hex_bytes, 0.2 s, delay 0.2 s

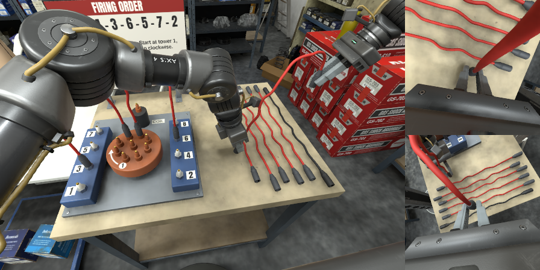R 334 281 474, -56 83 2, 4 0 100, 18. L 115 459 372, 32 95 3, 24 -5 -97, 18. Base. Head -10 48. Camera 512, 0 74 67, 100 0 0

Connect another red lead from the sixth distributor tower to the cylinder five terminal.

8F47BD7C07CB7F5861FFF8A28205A6809858804FED800800800800800
